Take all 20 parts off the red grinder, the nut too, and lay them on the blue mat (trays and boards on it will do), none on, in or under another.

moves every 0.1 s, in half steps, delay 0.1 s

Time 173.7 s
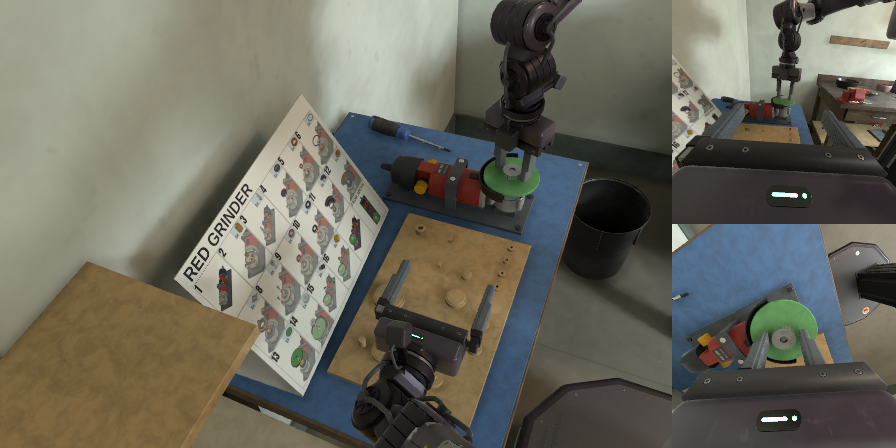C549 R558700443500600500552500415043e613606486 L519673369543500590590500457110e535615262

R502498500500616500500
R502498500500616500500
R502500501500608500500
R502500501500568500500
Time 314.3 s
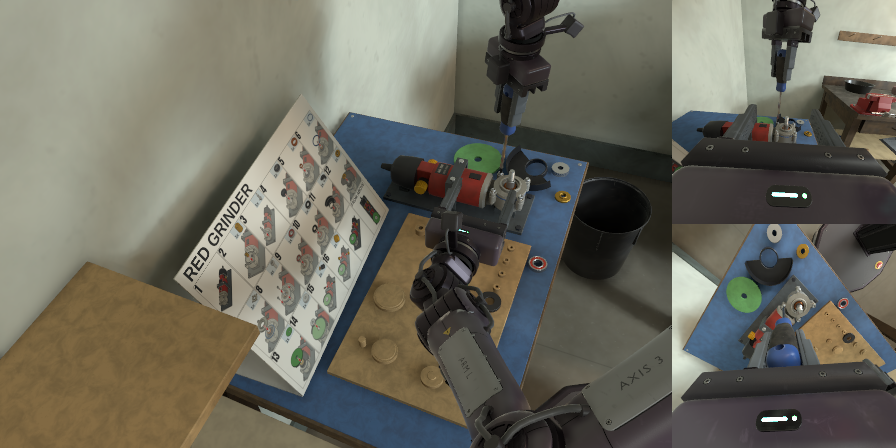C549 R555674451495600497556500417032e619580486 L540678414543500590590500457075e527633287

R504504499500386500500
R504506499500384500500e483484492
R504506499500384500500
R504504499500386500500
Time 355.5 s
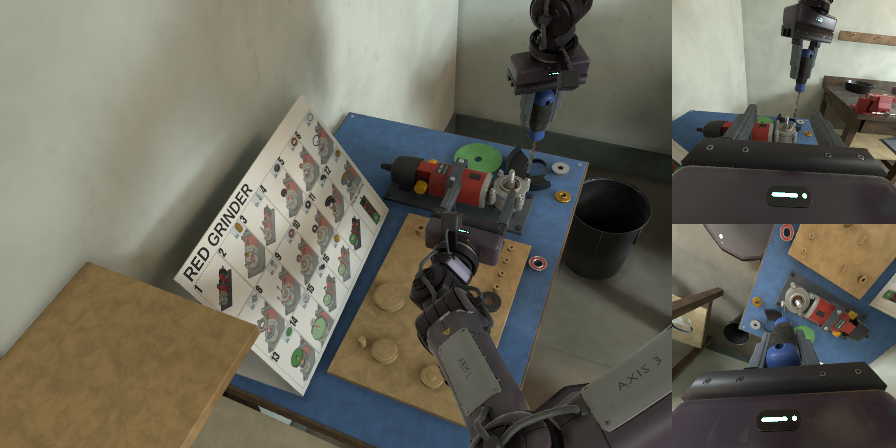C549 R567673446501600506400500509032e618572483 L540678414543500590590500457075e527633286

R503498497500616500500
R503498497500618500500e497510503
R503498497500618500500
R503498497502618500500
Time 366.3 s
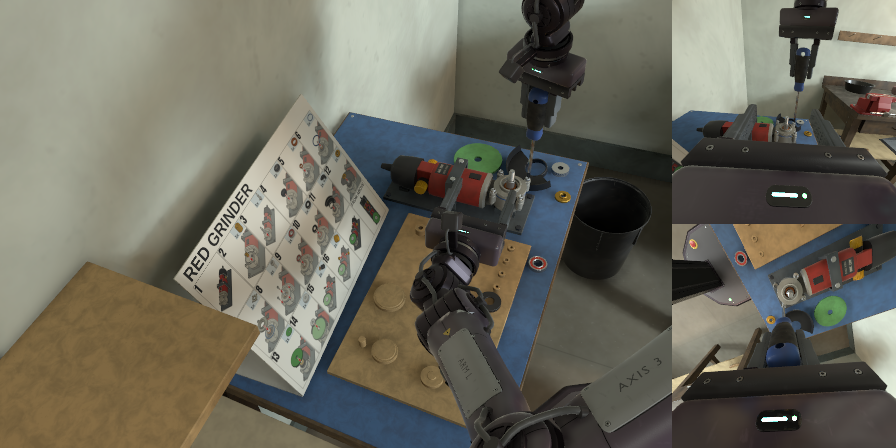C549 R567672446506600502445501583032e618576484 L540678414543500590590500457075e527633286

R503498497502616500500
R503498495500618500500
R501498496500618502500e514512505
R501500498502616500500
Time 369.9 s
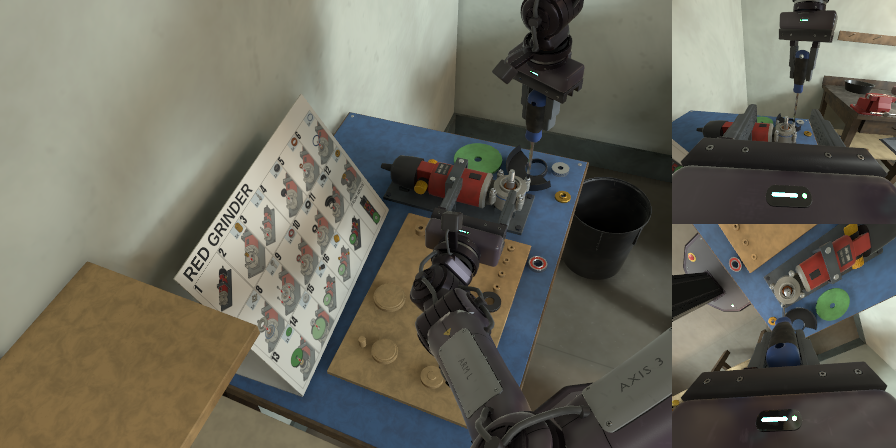C549 R567673446505600505422500562032e616574483 L540678414543500590590500457075e527633287

R501506498498382500500
R500506498498382500500e508494500
R500506498498390500500
R501506498498432500500
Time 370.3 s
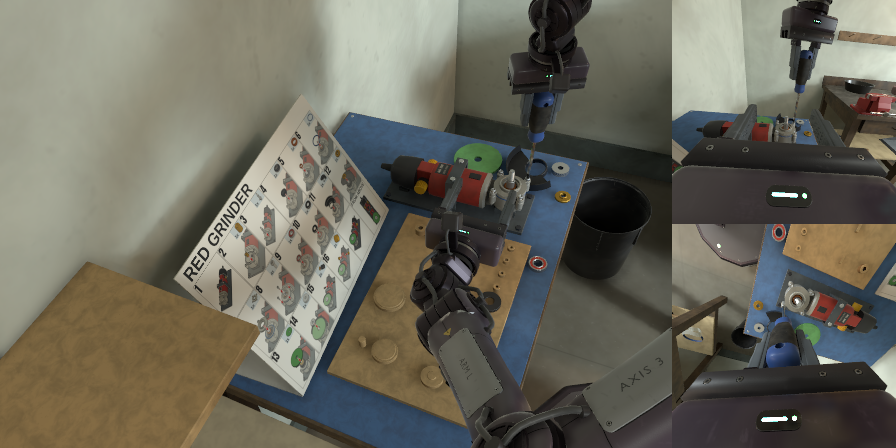C549 R566673446500600507401501490032e618572483 L540678414543500590590500457075e527633287

R502506500498474500500
hold
hold
R503498497500526500500
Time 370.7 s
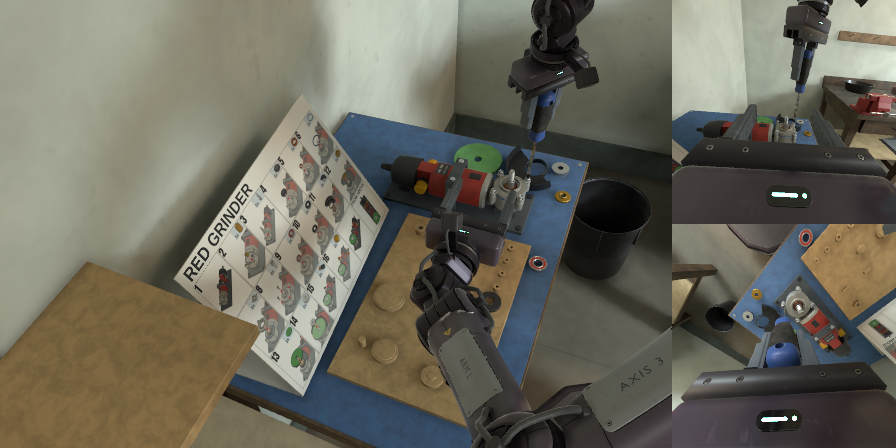C549 R566673446498600506408501460032e619572484 L540678414543500590590500457075e527633287

R503490497500558500500
R503490497500586500500e491498498
R504494499500606502500e491502498
R506498499500614502500
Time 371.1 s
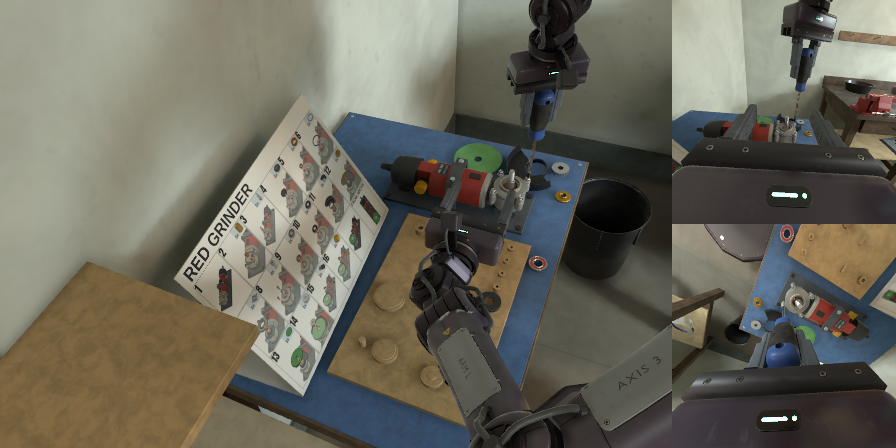C549 R566672446501600506400501509032e618572483 L540678414543500590590500457075e527633286

R503498497500616500500
R503498497500616500500e494510501
R503498497500618500500
R501500498500618500500
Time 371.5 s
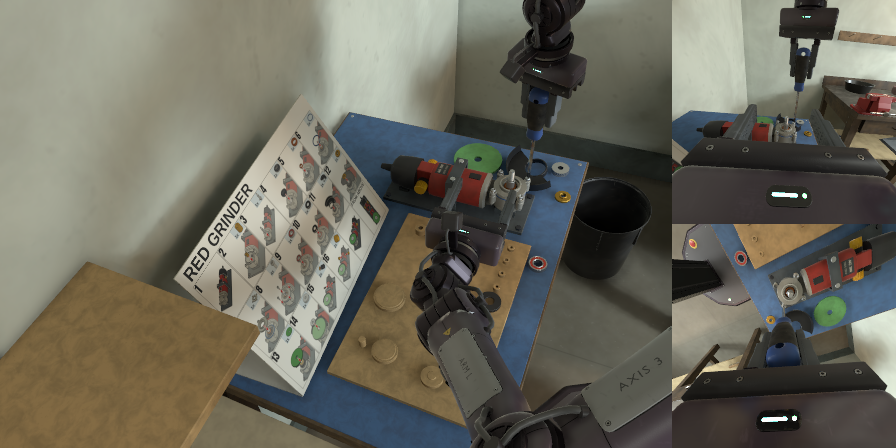C549 R567672446505600503444500583032e618575484 L540678414543500590590500457075e527633286

R503500497500616500500e505510503
R503498497502616500500
R501498496502618500500
R501498496500618500500
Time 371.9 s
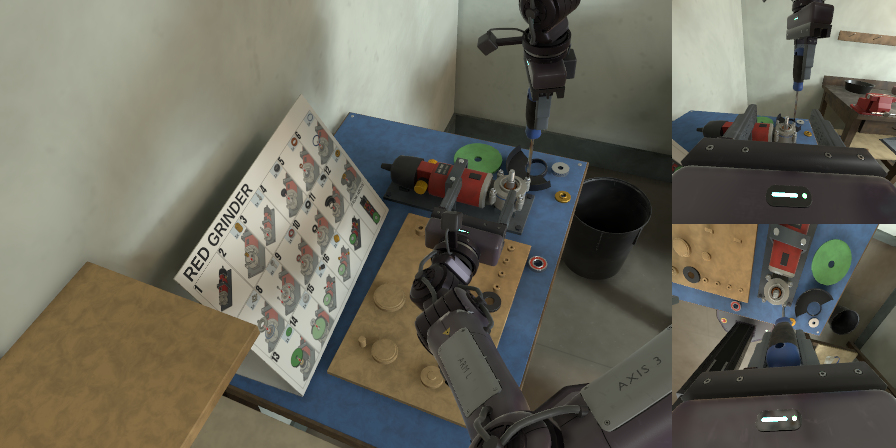C549 R567672446506600498530500595032e621578486 L540678414543500590590500457075e527633286

R500498498500618500500e518510506
R500498498500616500500
R500498498500616500500
R501498498502618500500
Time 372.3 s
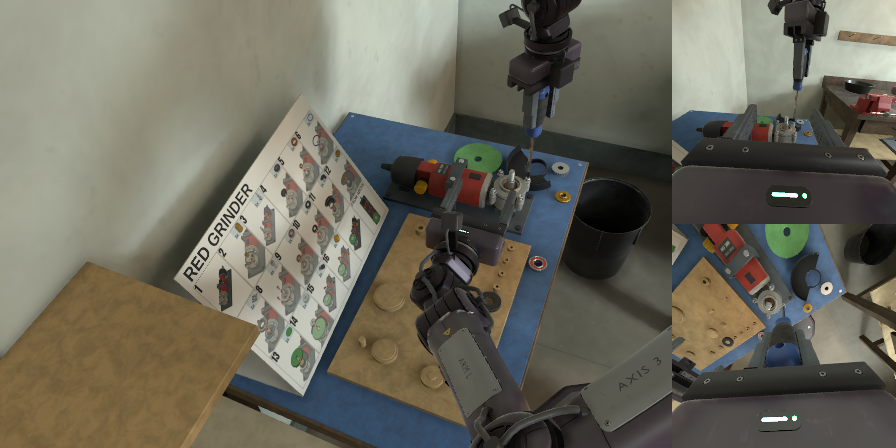C549 R567672445502600493593500537032e626582487 L540678414543500590590500457075e527633286

R501500498502616500500e509510504
R500500498500616500500
R500498498500618500500e504504501
R500498500500618500500
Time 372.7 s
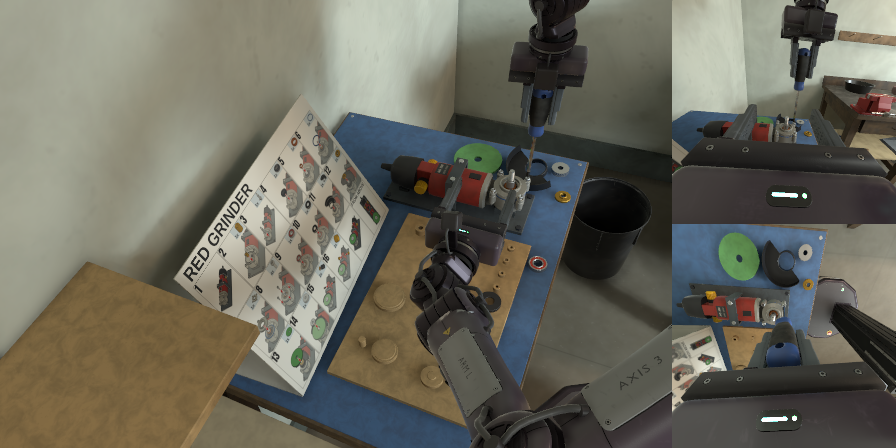C549 R566672445497600494587500450032e628584488 L540678414543500590590500457075e527633287

R500498500500612500500
R501502498500584500500
R501506498500550500500
R501506498500522500500e491496498
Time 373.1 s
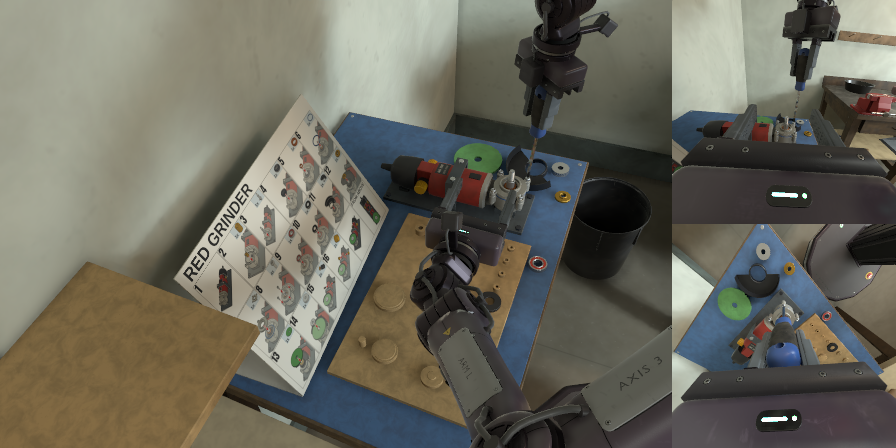C549 R566673446494600498533500405032e628585488 L540678414543500590590500457075e527633287

R501506498500498500500
R501506498500452500500
R501506498500408500500
R503506497498386500500e498494499
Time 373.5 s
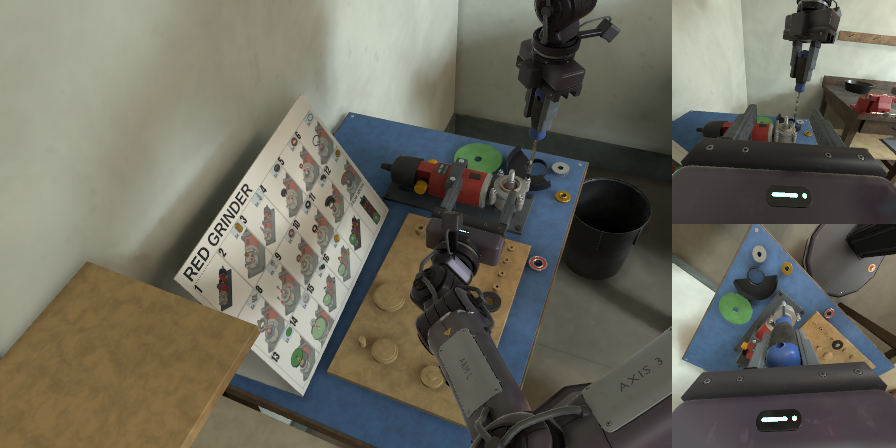C549 R566673445495600497550500413032e627585488 L540678414543500590590500457075e527633287

R503506497498382500500
R503506497498382500500
R503506497499382502500
R503506497499382502500e485492498
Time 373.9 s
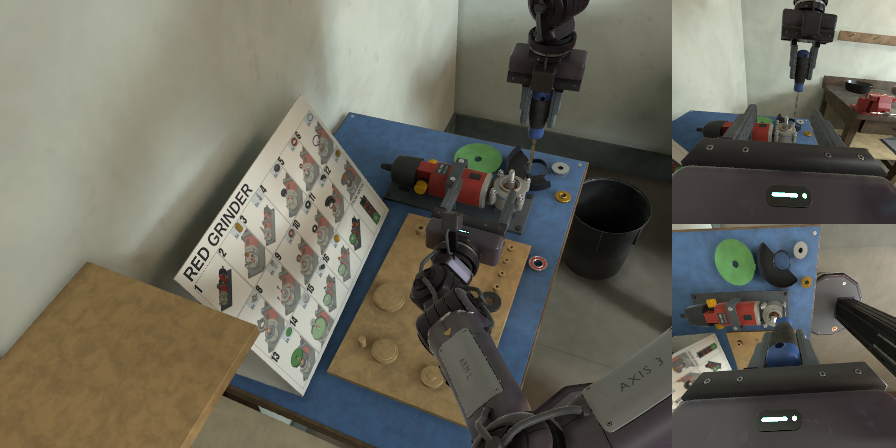C549 R566673445500600494599499483032e626583487 L540678414543500590590500457075e527633287

R503506497499382502500
R504506499499382502500e480486493
R504506499498382500500
R502506500498382500500
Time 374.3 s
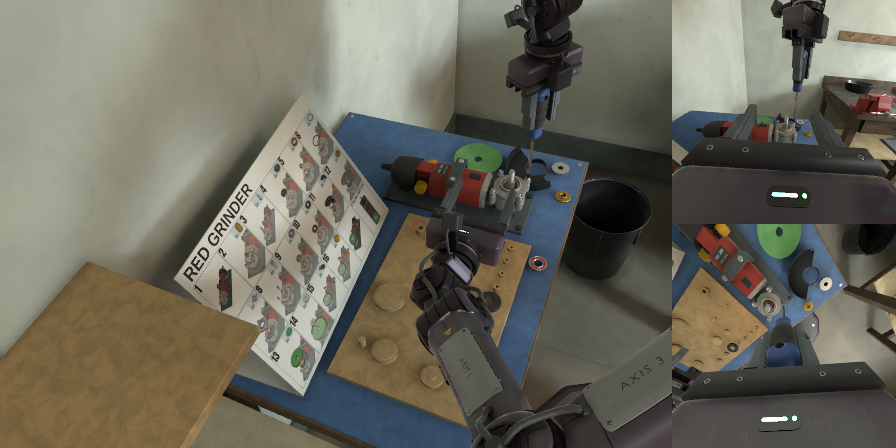C549 R567673445505600495576500565032e621579486 L540678414543500590590500457075e527633287

R502506500499382502500e480488493
R502506500499382502500
R502506500499382502500
R502506500498382500500e488488495
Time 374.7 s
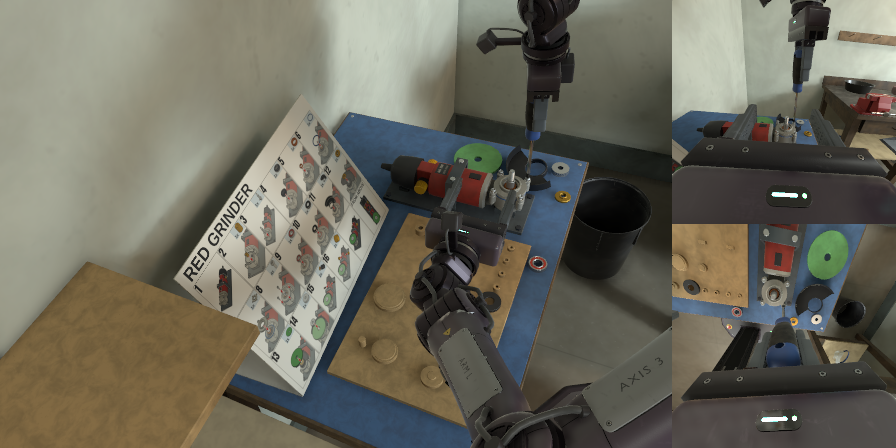C549 R567673446507600501498500600032e618576484 L540678414543500590590500457075e527633287

R500506500498382500500
R500506500498382500500
R500506500498382500500e499488496
R502506500498382500500
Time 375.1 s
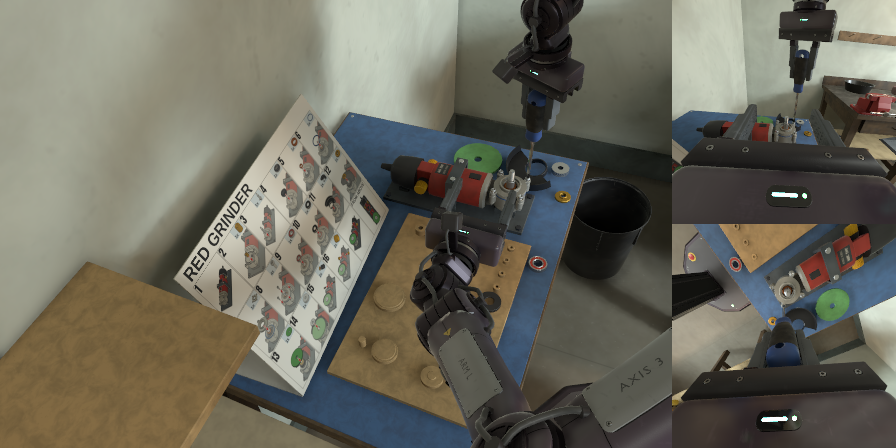C549 R567673446505600506422500562032e616573483 L540678414543499590590500457075e527633287

R501506498498382500500
R500506498498382500500e508494500
R500506498498390500500
R501506498498430500500
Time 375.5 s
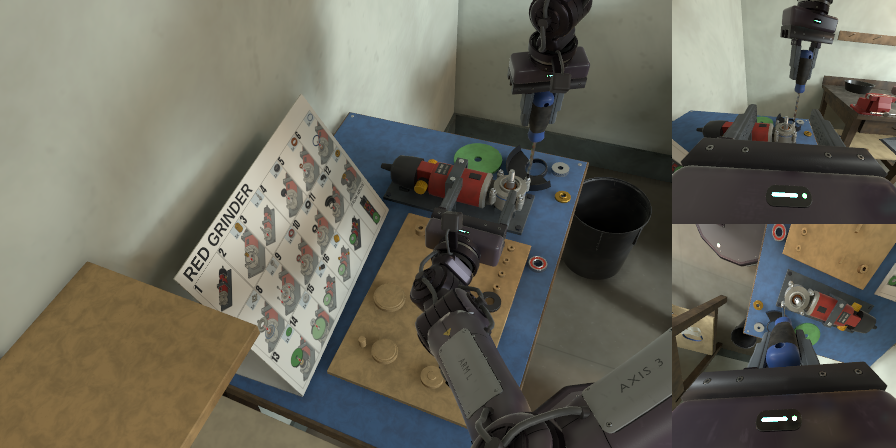C549 R566673446499600507402501479032e619571483 L540678414543500590590500457075e527633287

hold
hold
hold
R501498498498526500500
